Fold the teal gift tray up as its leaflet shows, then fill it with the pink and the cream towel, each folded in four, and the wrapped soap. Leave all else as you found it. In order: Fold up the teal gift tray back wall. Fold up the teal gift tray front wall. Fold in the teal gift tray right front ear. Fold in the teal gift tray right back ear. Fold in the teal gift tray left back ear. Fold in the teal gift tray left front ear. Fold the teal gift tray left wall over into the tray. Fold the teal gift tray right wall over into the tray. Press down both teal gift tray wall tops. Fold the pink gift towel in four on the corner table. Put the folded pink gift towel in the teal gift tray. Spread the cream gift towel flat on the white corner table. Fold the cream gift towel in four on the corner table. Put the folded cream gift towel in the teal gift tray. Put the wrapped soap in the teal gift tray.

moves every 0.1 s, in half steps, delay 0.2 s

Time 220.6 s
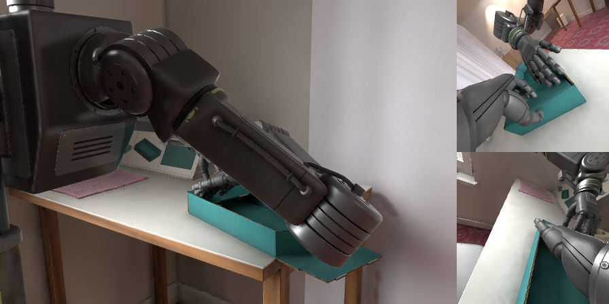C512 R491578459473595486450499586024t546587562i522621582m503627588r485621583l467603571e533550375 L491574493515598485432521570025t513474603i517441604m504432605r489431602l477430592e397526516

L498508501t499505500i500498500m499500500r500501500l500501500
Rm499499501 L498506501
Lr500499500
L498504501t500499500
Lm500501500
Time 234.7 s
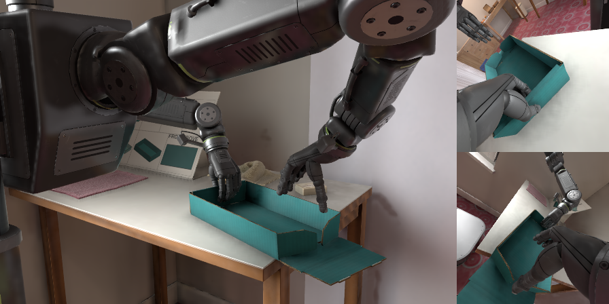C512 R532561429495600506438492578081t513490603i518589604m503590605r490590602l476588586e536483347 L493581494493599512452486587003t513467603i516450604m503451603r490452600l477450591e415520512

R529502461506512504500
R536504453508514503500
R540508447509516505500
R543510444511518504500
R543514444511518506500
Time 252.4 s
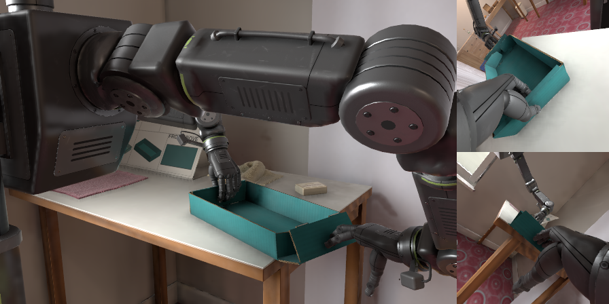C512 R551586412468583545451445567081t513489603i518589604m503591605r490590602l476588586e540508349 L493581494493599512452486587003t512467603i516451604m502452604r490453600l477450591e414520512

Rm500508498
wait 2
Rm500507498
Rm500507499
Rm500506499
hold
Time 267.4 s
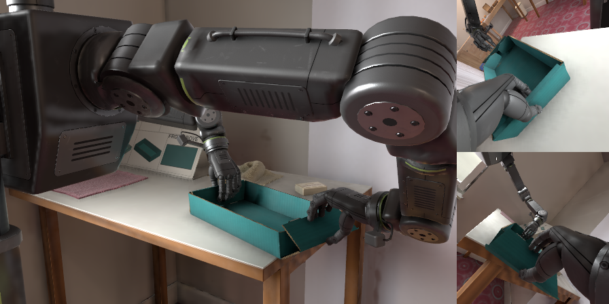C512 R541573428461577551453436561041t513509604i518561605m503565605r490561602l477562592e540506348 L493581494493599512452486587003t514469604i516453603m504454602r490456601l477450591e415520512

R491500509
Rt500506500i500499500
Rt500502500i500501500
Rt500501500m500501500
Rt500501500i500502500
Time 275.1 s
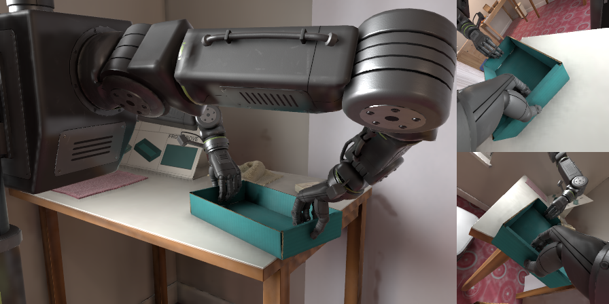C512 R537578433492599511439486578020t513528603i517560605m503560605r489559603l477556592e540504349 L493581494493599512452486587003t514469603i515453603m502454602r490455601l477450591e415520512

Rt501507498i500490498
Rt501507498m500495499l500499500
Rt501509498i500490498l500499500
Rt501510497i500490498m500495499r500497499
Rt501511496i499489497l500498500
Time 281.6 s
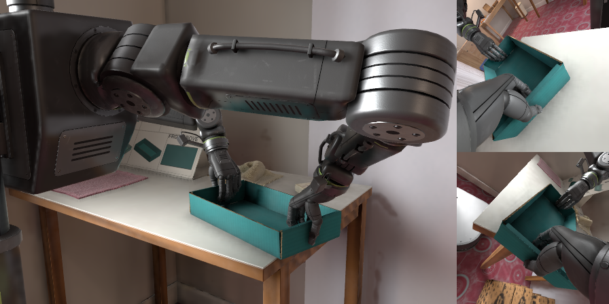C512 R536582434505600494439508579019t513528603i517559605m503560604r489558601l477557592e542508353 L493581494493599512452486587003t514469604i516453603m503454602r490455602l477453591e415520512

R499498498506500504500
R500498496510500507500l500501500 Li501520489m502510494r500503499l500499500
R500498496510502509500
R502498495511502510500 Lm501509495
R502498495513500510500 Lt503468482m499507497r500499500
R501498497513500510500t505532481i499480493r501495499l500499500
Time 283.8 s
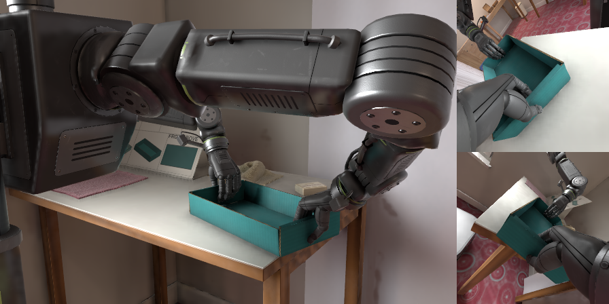C512 R537582433489599513439483578003t514537601i519553604m503553604r490553602l477555592e540505349 L493581494493599512452486587003t515470604i516454603m505454602r490456601l477452591e414520512

hold
R497498503 L496496500500498500500
R496496506500500500500 L492496501
R495496509500498500500r500494497l500499500 L487496501500496500500
R492498512500496500500 L484498503500496500500
R491498515500494500500 L482498504500494500500
R490498517502494499500 L478498505499492498500
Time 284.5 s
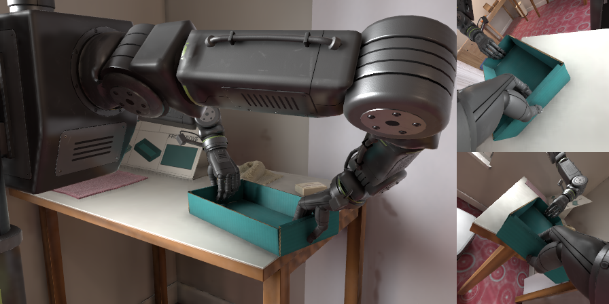C512 R537582433489599513439483577003t514537601i519552604m504553604r490553602l478555592e541505350 L492581494493599512452486586003t515469604i516453603m505454603r490456601l477452591e414520513

R492498521502494499500t503524486 L476498506499492498500
R491498524502492499500 L473498508500492500500
R490498526500492500500 L471498508500490500500
R488498527500490500500 L471500508500490500500
R488498527500490500500 L468500507500490500500
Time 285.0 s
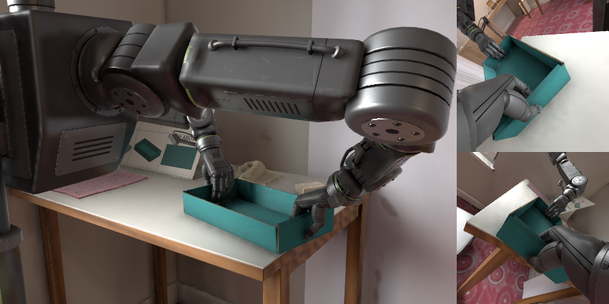C512 R536582437489599513435483574003t514537601i519552604m504553604r490553601l478555592e542508352 L488580496493599512447486584003t515469604i516453603m505454603r490456601l477452591e409520515

R487498530500490500500 L468500507500490500500
R487498530500490500500 L468498507500488500500
R487498530500490500500t503524487l501498499 L469498509500488500500m499508495r500501500l501501500
R488498527500490500500 L471498508500490500500
R488498527500492500500 L470498507500490500500m500509494
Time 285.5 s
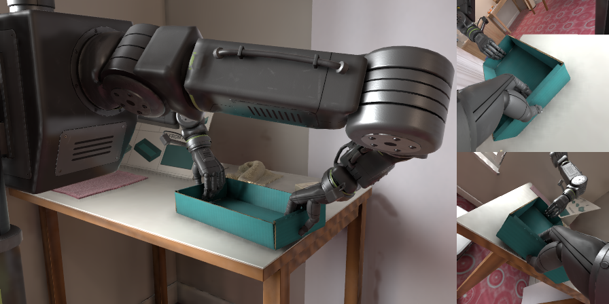C512 R534582442488599512430483570003t514537601i519552604m504553604r490553601l478555592e544512357 L482581498492599511442486580003t515470604i516454603m505454603r490456601l477452591e402519517

R487498525502492499500l500499500 L472500506500490500500e476492506
R488498523502492499500 L475500507
R489498520503494501500 L478500505500492500500
R492498517501494502500 L482498504
R493498514 L486498502500494500500
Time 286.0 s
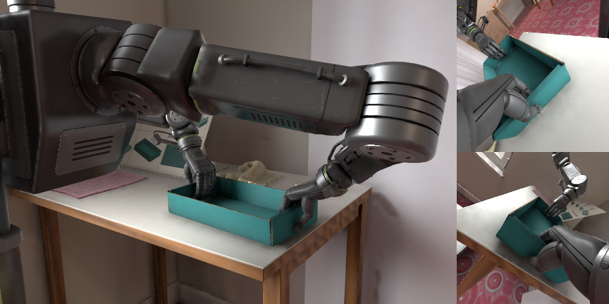C512 R532582448488599511426483565003t514537602i519552604m504553604r490553601l479555591e545515362 L477580499491599511436486576003t515470604i516453603m504454602r490456601l477453591e396518518

R494498511 L488498503
R494498507500498500500
R495498504499500498500
R496500502498500495500 L497500499
R496500502494500492500
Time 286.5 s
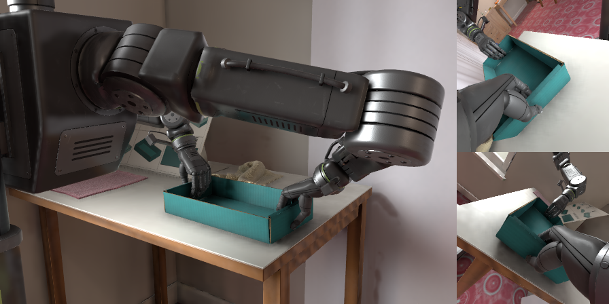C512 R531582450487599511424483562003t514537602i519552604m504553604r490553601l478555591e546517365 L474580500491599511434486574003t515470604i516454603m504454602r490456601l477453591e393518519

R494502501491500489500e505492511 L497502499
R494502501489500485500m500492497r501493497
R494502501488500483500 L499502498
R495502502488500483500l498500500 L499502498
R496502502486500484500 L499504498
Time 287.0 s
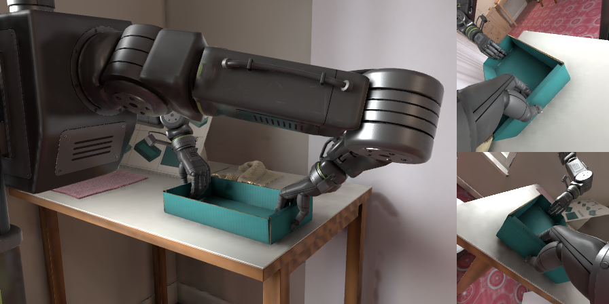C512 R531582451492599506423490562003t514536602i519552604m504553604r490553601l479555591e546516366 L474581500491599511434486574003t515470604i516453603m504454602r490456601l477453591e392518519

R495502502486500484500
R496502502486502482500t503526485m500493497r500495498l500499500
R496504502486502482500 L497506499
R496504502488500483500
R496506502490500487500
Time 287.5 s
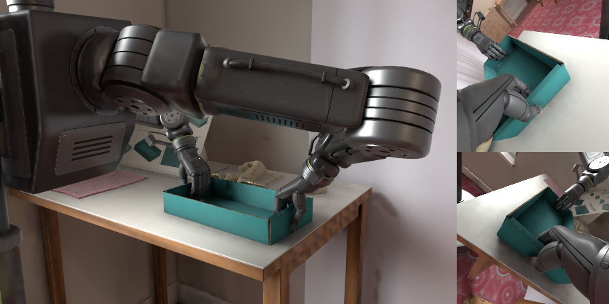C512 R531583451502600498422503563004t514536602i519552604m504552604r490552600l477555591e547516369 L474581500491599511434486573003t515470604i516454603m504454602r490456601l477453591e393518518

R497506499493500490500 L497508499
hold
hold
hold
hold
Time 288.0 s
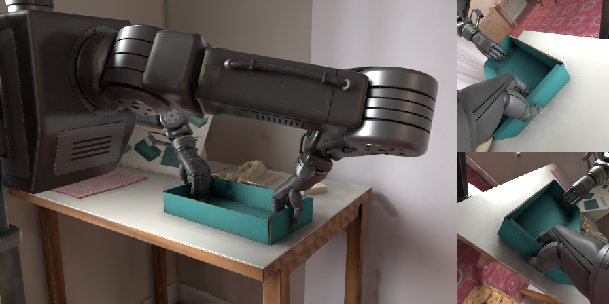C512 R531583451512599491423514562004t514535602i519551604m504552603r490551600l477553591e547516371 L474581500491599511434486573003t515470604i516454603m504454602r490456601l477453591e393518518

Rt501515493i498492497m500497499r500498499l500499500 Lt501482493i500510495m500504498r500501500
R499504498t500501500i500499500m500499500r500500501l499500500 L497506499t500499500i500501500m500501500r500500501
Rt500499500i501501500m500501500r500501500l500501500 Lt500501500i500499500m500499500r500499500l500499500
Rt500499500i501501500m500502500r500502500l500503500 L500504500t500501500i501498500m500498500r500498500l500498500
R499500498t500499499i500501500 Lt500501499i500498500m500497500r500497499l500497500
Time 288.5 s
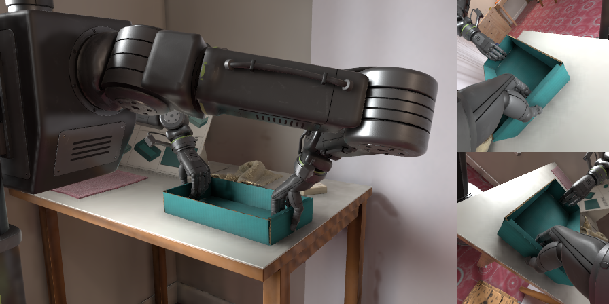C512 R531583451512599491423515562005t514534603i518552604m504552604r490552600l477553591e547516371 L474581500491599511434486573004t514471604i515453603m504454602r490456602l477453591e393518518

R499498498i500501500 L497498499i500498500r500497500l500497500
Rt500498500i500502500m500502500r500501500l500502500 Lt500503499i500497500m500497500r500496500l500496500
Ri500502500r500500499 L497496499i500497500m500499500
Rt500493501i500505501m500504501r500502500l500503500 Lt499506500i500494501m500496501r500492501l500492500
R497496499t500492501i499504501m500503501r500503501l500503500 Lt499505501i501495502m500495502r500492501l500493500
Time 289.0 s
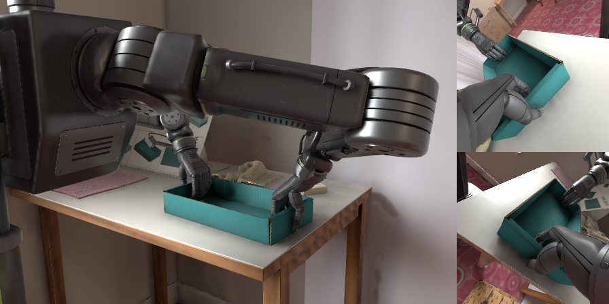C512 R531583451512599491423515562011t513531603i519555604m504555604r490554600l477557591e547516371 L474582500491599511434486573012t515474603i516449603m504450602r490451601l477449591e393518518

Rt499490501i499505501m500504501r500505502l500504500 L497496499t499505501i501494502m500492503r500492501l500492500
Ri499506501m500502501r499504501 Lt499503501i501497501
Ri499505501r499503501 Li501498500m500496501
Ri499504500 Lr499499500
R500498500t500497500i499506500m500502500r500503500l500502500 L498498501t499502500i500497500m499497500r499497500l500498500
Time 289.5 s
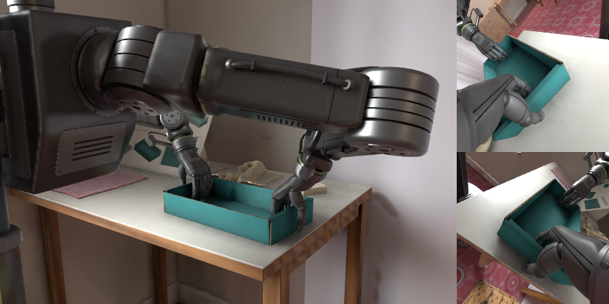C512 R531583451512599491423515562027t513520604i518561605m503560605r490559602l477561591e547516371 L474581500491599511434486574026t513481604i517441605m504442605r490441602l477439591e393518518

Ri499506500
Li500498500m500498500
R497498499 Lt500501500
L499498498
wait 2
Ri501500501 L497498499
hold
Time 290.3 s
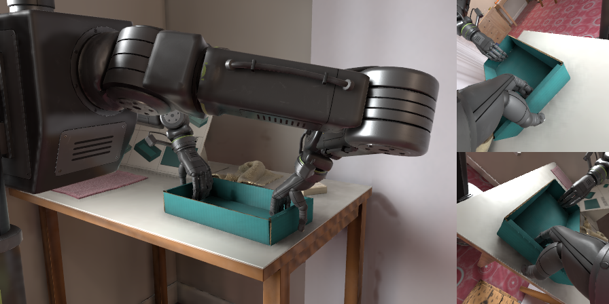C512 R531583451512599491423515562034t512517604i517567605m503562605r489562602l477563591e547516371 L474581500491599511434486573032t512483604i517438605m504438605r489438602l477437591e393518518

Ri501499500
hold
R497498499i501499500 L497496499
R497492499i500499500 L497492499
R498486501i500499500 L497486499
R498478501i500498500 L497478499
R497472499i500497500 L497470499
R497466499i500497500 L498464501
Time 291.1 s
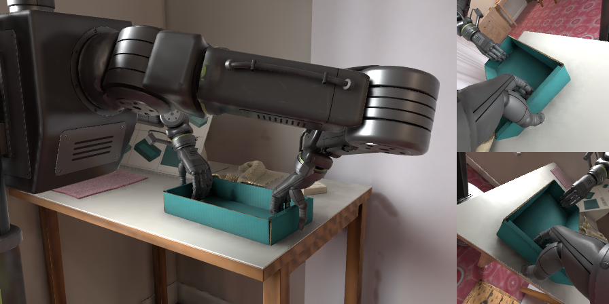C512 R531581451512599491423515562034t512517604i518565606m503562605r489562602l477563591e547515371 L474580500491599511434486574032t512483604i517438605m504438605r489438602l477437591e392518519

R497464499 L498464501
R497462499 L497466499497498499500
R499466498 L497470499497494497500
R500468500502500504500 L496474500496490495500
R502472499503500507500 L492478501495488493500
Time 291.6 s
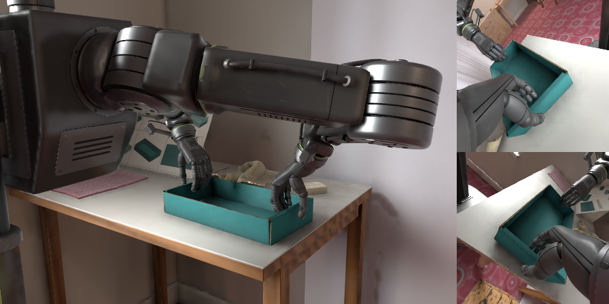C512 R531575451512599491423515562032t512517604i518562606m503562605r489562602l477563591e547514370 L474573500491599510433486573032t512483604i517438605m504438605r489438602l477437591e392515519

R504472500507500510500 L490482502493486494500
R508476499509500511500 L488484503492486492500e470494502
R510480498509500511500 L486488504492486492500
R513486494509500511500 L485490506494488492500
R514492492509500509500 L483494505495488493500
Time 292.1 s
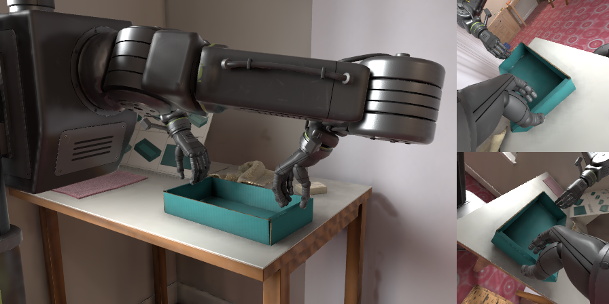C512 R532570451507600494423509563032t512517604i518562606m503562605r489562602l477563591e547512368 L473569500494600505427492568032t512483604i517438605m504438605r489438602l477437591e388514520

R515498489508500508500 L479498512494492492500
R514502487505500507500 L478500514495496493500
R510504489 L482504513495498493500
R506506493 L488506508
R501508497 L493508503
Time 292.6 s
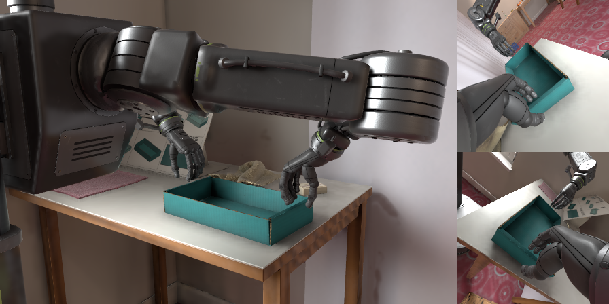C512 R535569449501600500422501563032t512517604i518562606m503562605r489562602l477563591e546511365 L470569502499600501423499563032t512483604i517438605m504438605r489438602l477437591e381514520

R499510498 L496510500
R497510499 L497512499
R497512499 L497512499
R497514499 L499512498
R499516498 L499516498
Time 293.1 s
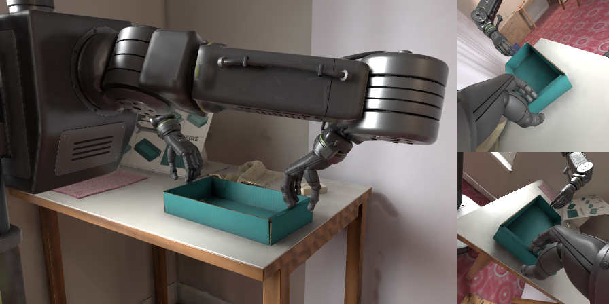C512 R535570449500600500422500563032t512517604i518561605m503562605r489562602l477563591e546511365 L469570503501600500422500563032t512483604i517439605m504438605r489438602l477437591e379516519

R499516498i500501500
R501516497 L498516501i501499501
hold
Ri500502501
Li501498502
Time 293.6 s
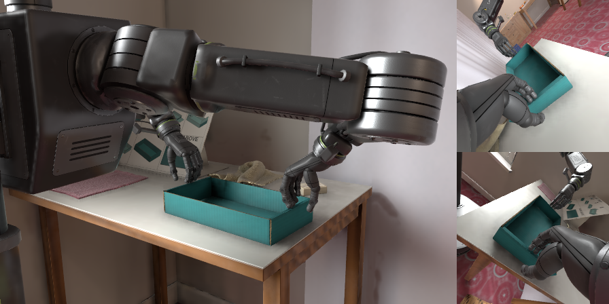C512 R535571449499600501422499563031t512517604i518561605m503561605r489562602l477563591e546512365 L469571503502600500422502563031t512483604i517439604m504439605r489438602l477437591e379516519

Rm500501501 Lm499499501
hold
Ri500502501
hold
Rm500501502 Li501497501m500499500
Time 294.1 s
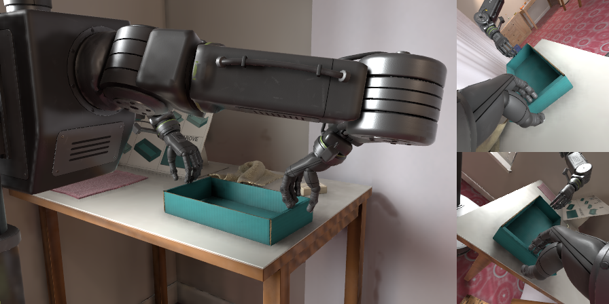C512 R535571449499600501422499563032t512517604i518561605m503561605r489562602l477563591e546512365 L469570503502600499422502563031t512483604i518440605m503439605r489438602l477437591e379516519

Ri500503502 L497518499
R499512498 Li501496501m501499500
L497520499
R499510498 L499520498
L499522498
R501508497
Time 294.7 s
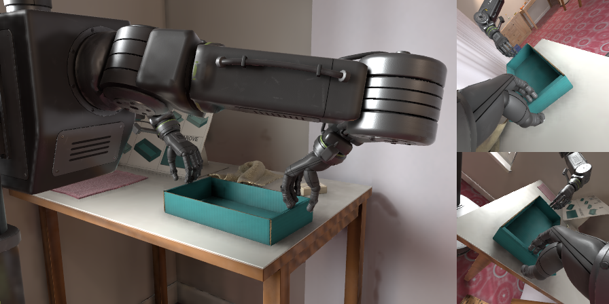C512 R535570449499600501422499563031t512517604i517560606m503561606r489562602l477563591e546512365 L469570503502600499422502563032t512483604i518439605m504438605r489438602l477437591e379516519

Ri500504500 L497522499i500496501
R500508500 L497522499i500495501
Rm500501500
Lm499499500
R499506498i500500499 Li500494502m499499501
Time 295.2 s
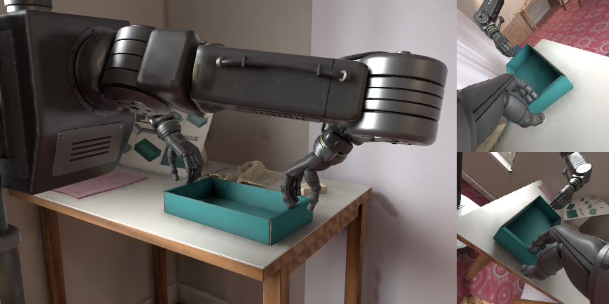C512 R535570449500600501422499563032t512517604i517561606m503562606r489562602l477563591e546512365 L469571503502600499422502563031t512483604i518440605m504439605r489438602l477437591e379517519

Ri500498499
hold
Li501493501
Ri500499500
Li501492501
R500504500
R500496500m501501502e500490500 L497512499e506492499
R500480500e500474500 L497498499e506478499
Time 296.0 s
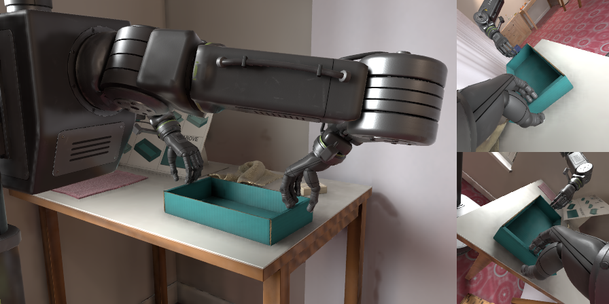C512 R535571449500600500422500563033t512517604i517562605m503562605r489562602l477563591e546512365 L469571503502600499422502563031t512483604i517440605m503439605r489438602l477437591e379517519

R499460498e500454500 L497476499i501492501m500499501e506458499
R499440498e500440500 L497452499i501492501e504444500
R497426497m499499499e499434498 L497430499i500501500e503432501
R497424497e500434500 L497424499i499505499e503432501
R497430499e501436502 L497430499500500500500i499506499m500501499e503434501
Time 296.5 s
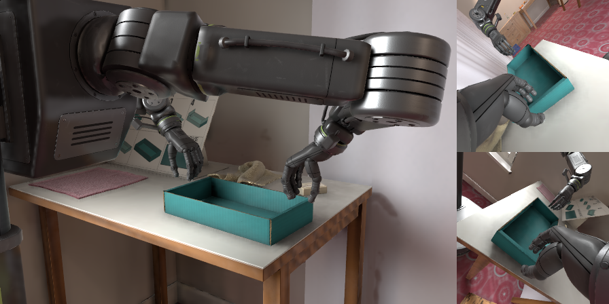C512 R536566449500600500422500563033t512517604i517562605m504563607r489562602l477563591e546506365 L470568503500600499422501563036t512483604i518432606m503438606r489438602l477437591e380512519

R498440501e501442502 L498440501e503440501
R498456501e502450504 L497458499e504450498
Re501466502 L497476499
hold
hold
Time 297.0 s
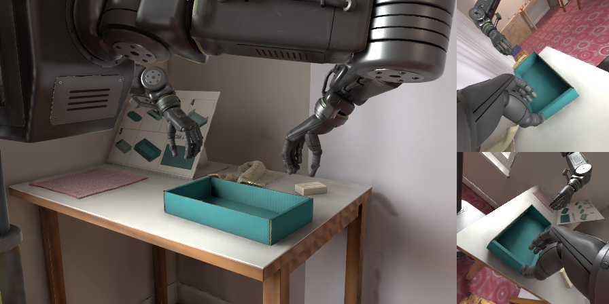C512 R535552449500600500422500563032t512517604i517562605m503562606r489562602l477563591e546494365 L469554503500600500422500563032t512483604i517438605m503439605r489438602l477437591e380499519

hold
hold
hold
B500506500
B500519500
B500536500
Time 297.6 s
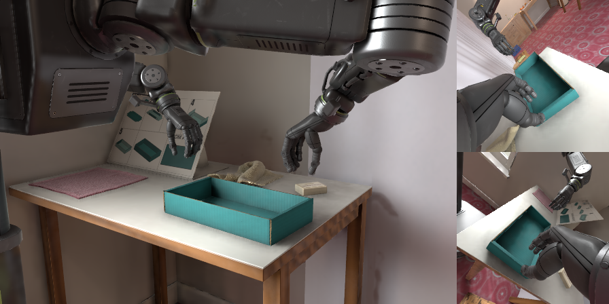C512 R535551449500600500422500563032t512517604i517562605m503562606r489562602l477563591e546491365 L469554503500600500422500563032t512483604i517438605m503439605r489438602l477437591e380497519

B500548500
B500552500
B500547500
B500535500
B500518500
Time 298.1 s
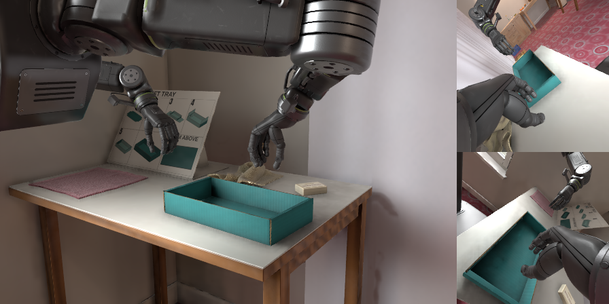C512 R519551459501600500422501563032t512517604i517562605m503562606r489562602l477563591e531492375 L453554513501600500422501563032t512483604i517438605m503439605r489438602l477437591e364497529

hold
hold
L503498497
hold
hold
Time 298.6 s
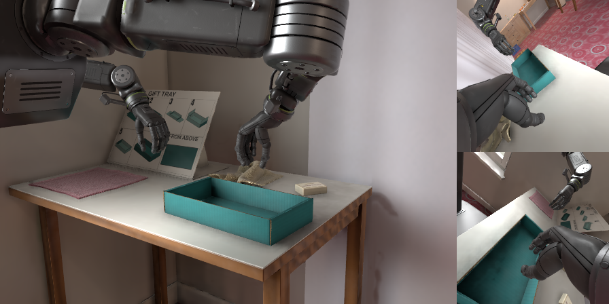C512 R513552463500600500422500563032t512517604i517562605m503562606r489562602l477563591e523491380 L447554517500600500422500563032t512483604i517438605m503439605r489438602l477437591e357497534

hold
hold
hold
B500498500
B500489500
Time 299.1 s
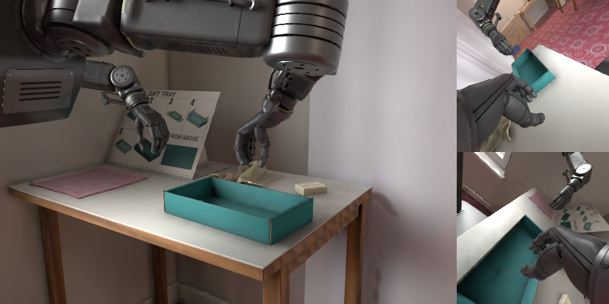C512 R512551464500600500422500563032t512517604i517562605m503562606r489562602l477563591e523491380 L446554518500600500422500563032t512483604i517438605m503439605r489438602l477437591e356497534

B500476500
B500467500
B500469500
B500482500
hold
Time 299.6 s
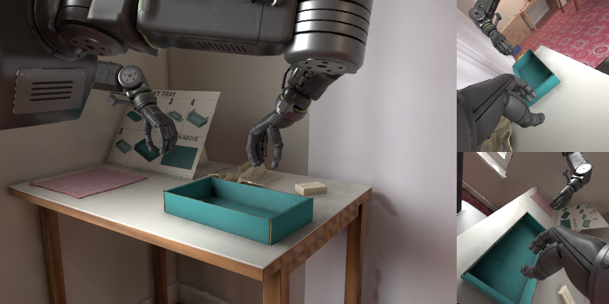C512 R518551460501600499422501563032t512517604i517562605m503562606r489562602l477563591e530491375 L452554514501600499422501563032t512483604i517438605m503439605r489438602l477437591e363497529

hold
hold
hold
hold
hold
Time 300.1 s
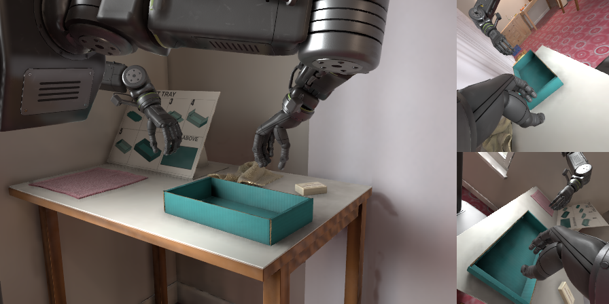C512 R522551458501600499422501563032t512517604i517562605m503562606r489562602l477563591e534492373 L456554512501600499422501563032t512483604i517438605m503439605r489438602l477437591e366497527

hold
hold
hold
hold
hold
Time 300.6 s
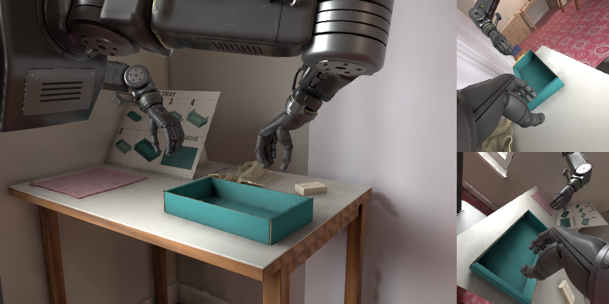C512 R523551457500600500422500563032t512517604i517562605m503562606r489562602l477563591e534491373 L457554511500600500422500563032t512483604i517438605m503439605r489438602l477437591e367497527

R497496499 L499496498
R497484499e501488502 L497484499e502486499
R497466499e501470502 L497466499e502468499
R497448499e501450502 L497448499e502450499
R497434499e501440502 L497436499e500440500
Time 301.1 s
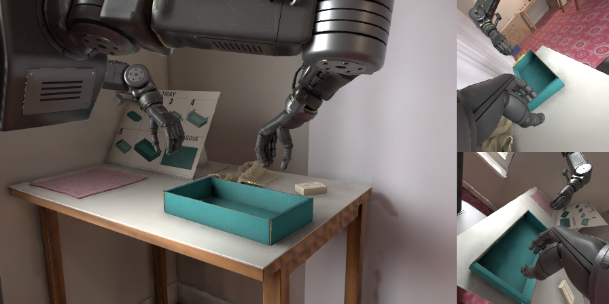C512 R523550457500600500422500563032t512517604i517562605m503562606r489562602l477563591e534491373 L457552511500600500422500563032t512483604i517438605m503439605r489438602l477437591e367497527

R497428499e501436502 L497428499e500436500
R497430499e501438502 L497430499e500436500
R497440499e502440504 L497440499e502440499
R497460499e502454504 L497460499e504456498
hold
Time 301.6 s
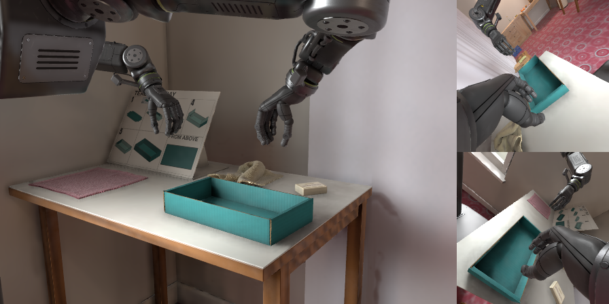C512 R523538457500600500422500563032t512517604i517562605m503562606r489562602l477563591e534480373 L457540511500600500422500563032t512483604i517438605m503439605r489438602l477437591e367485527

hold
hold
hold
hold
L495500502500498500500
L491502504500496500500m500499500l500499500
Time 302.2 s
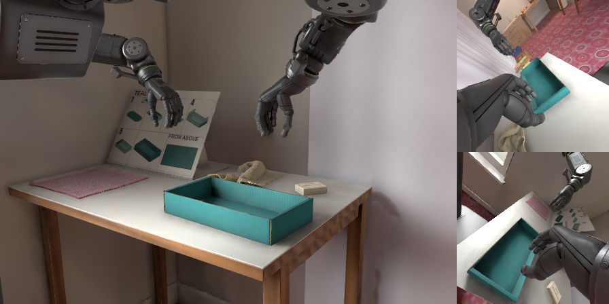C512 R523534457500600500422500563032t512517604i517562605m503562606r489562602l477563591e534474373 L457536511500600500422500563032t512483604i517438605m503439605r489438602l477437591e367480527

L484508509500490500500
L477512512500484500500t500501500i500499500r500499500
L470518520500478500500
L463522525500472500500t500501500i500499500m500499500r500499500l500499500
L457528530500466500500t500501500
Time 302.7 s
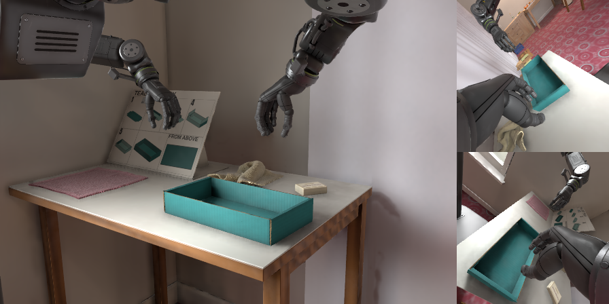C512 R523534457500600500422500563032t512517604i517562605m503562606r489562602l477563591e534474373 L455538512500600500419500558033t512484604i517438605m503438605r489437602l477436591e365480527

L449534533500460500500t500502500i500499500m500498500r500498500l500498500
L446536535500458500500
L446538537502456499500i500498500l500498500
L448538536502456499500e448498486
L448538536500456500500t500501500m500499500r500499500
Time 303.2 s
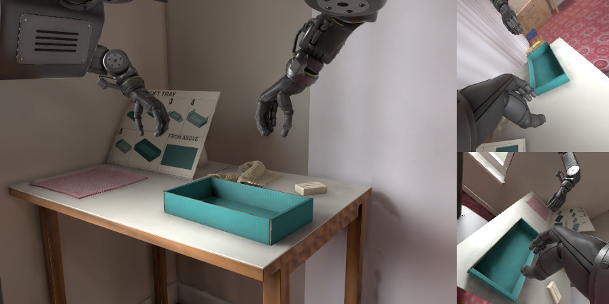C512 R523534457500600500422500563032t512517604i517562605m503562606r489562602l477563591e534474373 L446544519500600500407500536037t512485604i518436605m503436605r489435602l477434591e355481525

L449536533500456500500i500499500l500499500
L451536533500456500500t500502500i500499500m500498500r500498500l500498500
L452536530502454499500i500499500l500499500
L452536530500454500500t500502500i500498500m500498500r500498500l500499500
L456536528500454500500
